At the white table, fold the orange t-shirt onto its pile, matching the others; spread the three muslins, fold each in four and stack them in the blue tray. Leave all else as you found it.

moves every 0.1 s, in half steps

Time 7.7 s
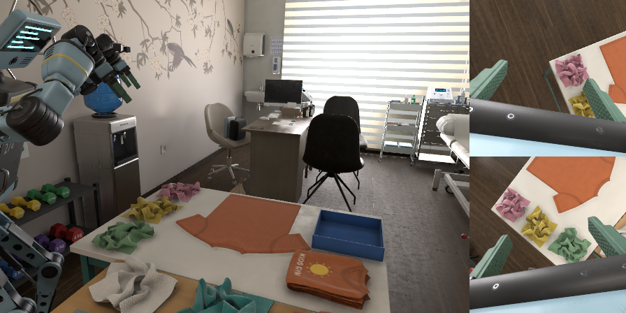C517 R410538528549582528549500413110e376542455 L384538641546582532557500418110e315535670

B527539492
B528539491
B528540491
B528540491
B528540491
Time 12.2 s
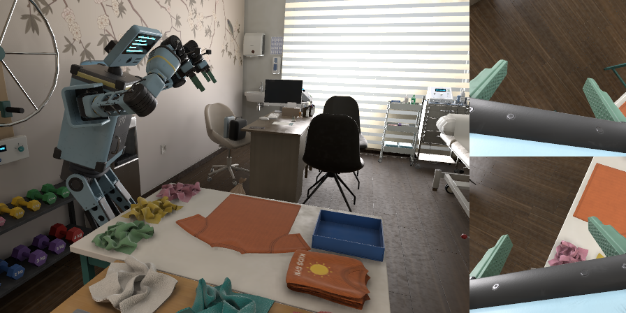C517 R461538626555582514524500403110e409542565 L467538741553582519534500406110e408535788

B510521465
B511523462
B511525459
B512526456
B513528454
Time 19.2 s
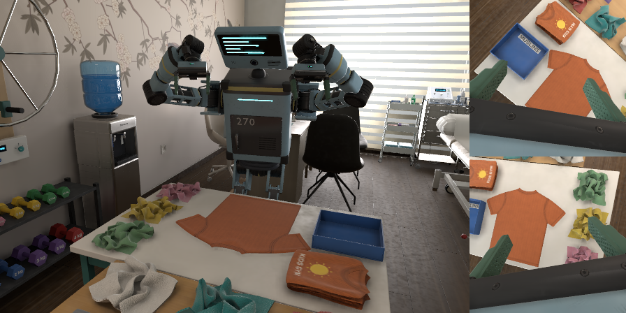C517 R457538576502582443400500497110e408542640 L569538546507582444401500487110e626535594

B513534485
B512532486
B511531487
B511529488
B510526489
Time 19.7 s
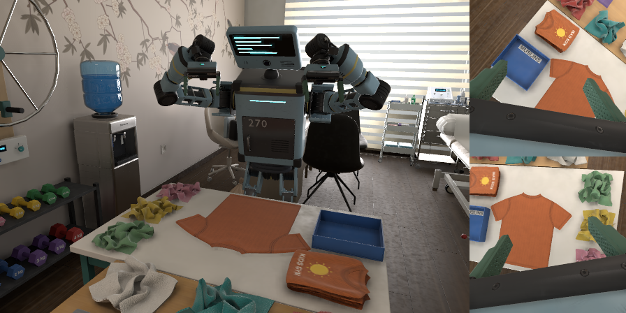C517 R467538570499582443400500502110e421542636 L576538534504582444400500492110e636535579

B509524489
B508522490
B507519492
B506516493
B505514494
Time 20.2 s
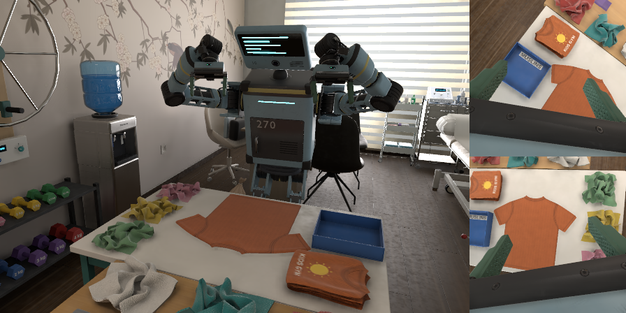C517 R473538565497583444400500505110e429542633 L581538526502583444400500495110e642535569

B504511495
B503508496
B502505498
B501503499
hold
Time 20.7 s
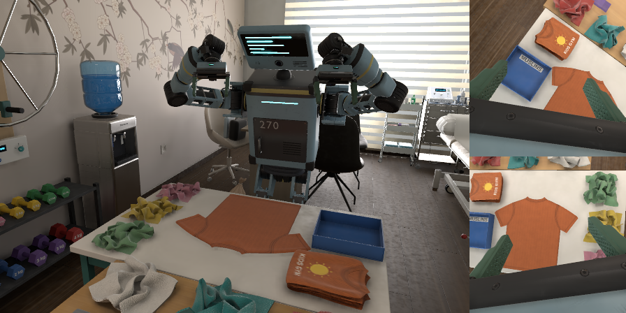C517 R475538564496583444400500507110e432542632 L583538523502583444400500497110e645535565

hold
R516518521512504497500e500484506 L496518526512506497500e507496502
R529536542526510496500e499470511 L490536552526514496500e510494506
R535540551530512495500e501466510 L490540560530516495500e512488507
R537540550530510495500e501466510 L490542560530516495500e515484511
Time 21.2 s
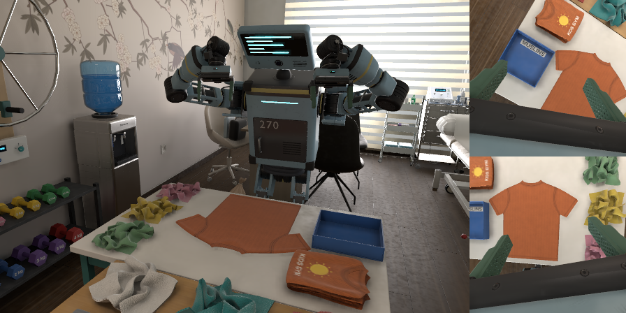C517 R479544571496590456401502513110e432537634 L581544532500590456400502505110e646533566

R535542549530510495500e502466510 L491542562530516495500e515484511
R535538549530512495500e504466509 L489538563530516497500e513480511
R535540551531512492500e506468509 L489540563532516496500e511480510
R535540551529510493500e506468509 L490540560532516494500e509480510
R535540549530510495500e508470506 L492540560530516495500e504480507
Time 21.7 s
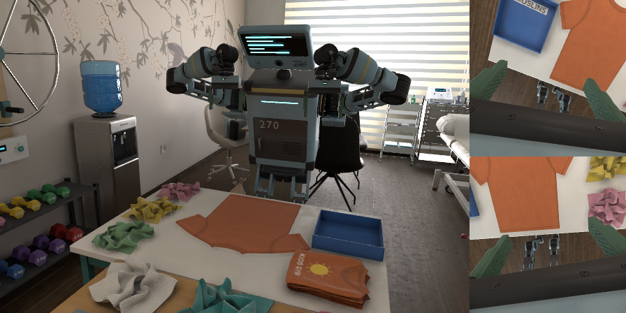C517 R489555585498599483403502524110e433528636 L578555549500599483402503521110e649528569

R535538549532510494500e510480498 L490538560530516497500e503486505
R535536551529512493500e508498490 L492536560530516497500e498498500
R535534547527510493500e505508486 L494534557528514495500e495510495
R519524528517506496500 L495524536518508498500
R506506509506502499500
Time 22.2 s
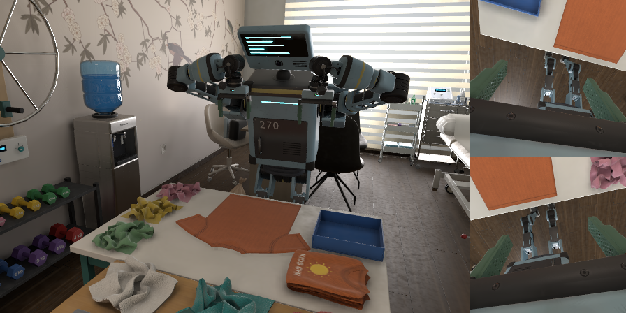C517 R498564597502600507406500533110e435527634 L576564563502600507406500533110e649528569

hold
hold
B501500499
B510499496
B523498491
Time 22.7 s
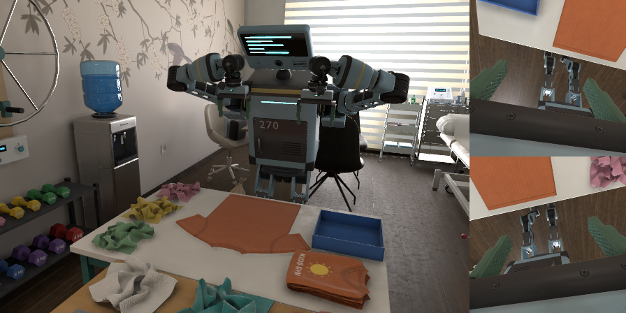C517 R497563596502600507406500534110e434527634 L575564562502600507406499534110e648528567

B533498487
B534498487
B524499491
hold
hold
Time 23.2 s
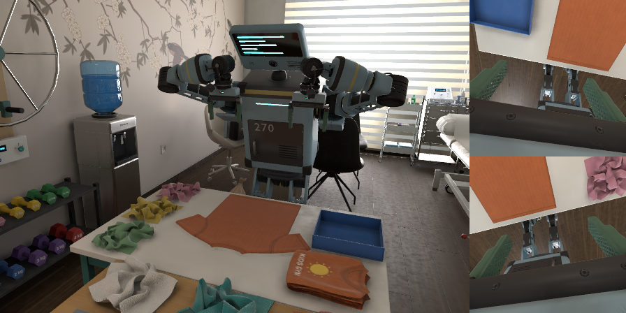C517 R489564585503600508407500537110e428527625 L566564548503600508407500537110e639528551

hold
hold
hold
hold
hold
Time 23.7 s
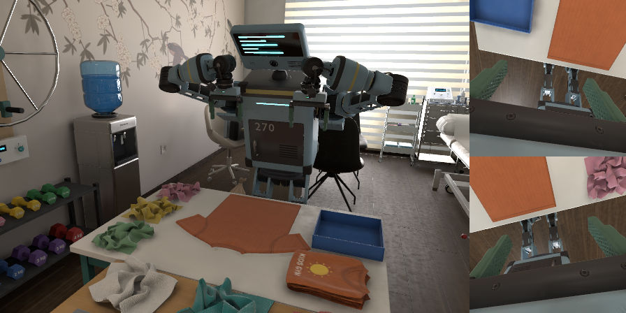C517 R489564586503600508407500537110e428527626 L566564549503600507407500537110e639528552

hold
hold
hold
R500506498e499512494 L500506498e497514495
R500520498502500500500e495542481 L500520498502500500500e494544483
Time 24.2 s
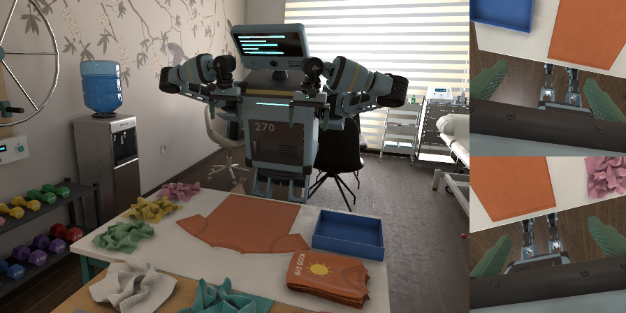C517 R489565586503600507407500537110e428528626 L566565550503600507407500537110e639529552

R500538498e492572469 L500538498e486574470
R500550498502500500500e491590465 L499550496502500500500e483594467
R500552498e494590467 L500552498e484594471
R500548500500500500500e496580474 L500550502e488580476
R500546502e495570481 L500546502e487572481
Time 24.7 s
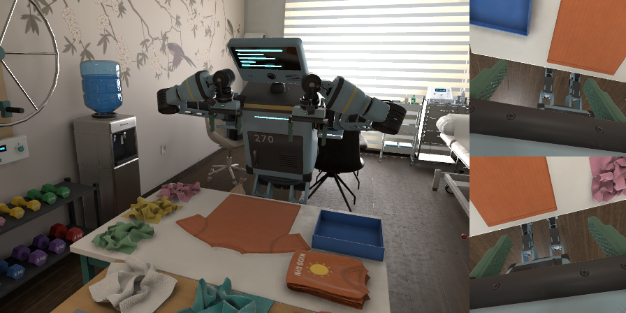C517 R489579586503600509407500537110e426550617 L566579549503600509407499537110e636552544

R499540504500500500500e498560482 L500538502e488562484
R500534502e498554484 L500534502e491550488
R500536500e500554484 L500536502e496544491
R500534502498500500500e500554484 L502534501498500500500e496540493
R500522502e502544485 L502522500e495530495
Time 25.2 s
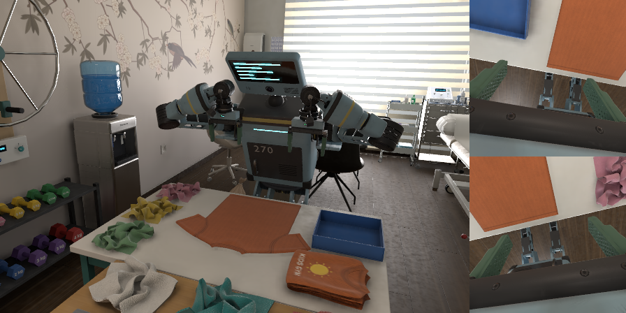C517 R489589586503600508407500537110e426566613 L566589550503600508407499537110e634567541

R500508502e503526489 L500508502
hold
hold
hold
hold
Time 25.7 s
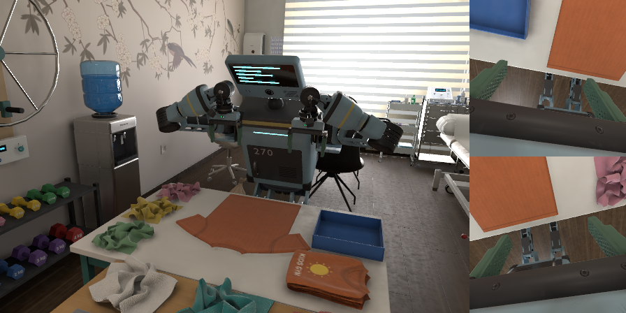C517 R489589586503600508407500537110e426569611 L566589550502600508407499537110e634568541

R488508484498504500460e492494510 L479506514500500500460e483488498
R476516469498506500460e488488519 L456510530500500500460e463484493
R468522463498508500460e485484524 L440512540500500498460e446486489
R466528457498510500460e486480526 L435518543500498498460
R465530453496512501460e488478526 L431522546500498500460
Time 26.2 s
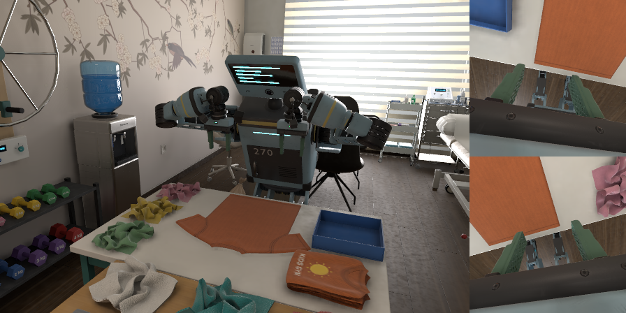C517 R482594577503600506410500544059e423565616 L553592559504600507407501536057e623565539

R463534452496512501472e489486521 L428526551500500500473
R461538450496512499500e489502515 L425532554500500500500
R458544449496514499500 L422538557
R458550449496516501500 L422544557
R463552450496516501500 L424550558
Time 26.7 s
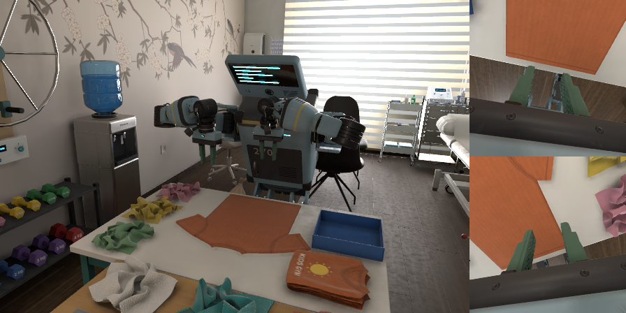C517 R471606563503600502417501556038e421567619 L532602574504600507407501536038e600565538

R464556453496516499500 L426554558500498500500
R466560457494516500500 L428558557
R467562461494516501500 L430562557
R470562464496516501500 L435566553
R476562469496516499500e498522500 L442566550500498500500
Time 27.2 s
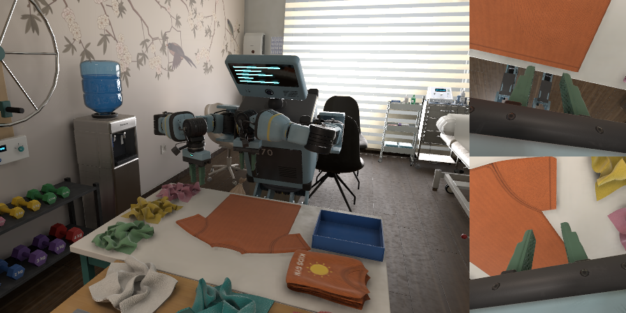C517 R462623552503600498426504567038e421576618 L513619589505600507406502535038e576572543

R479564474496516499500e498530500 L448566548
R481562480496514501500e498538500 L454566545
R484564485498510499500e499536502 L457566542500500500500
R488560486498508499500 L464566536500500498500
R489560488498508499500 L470566534
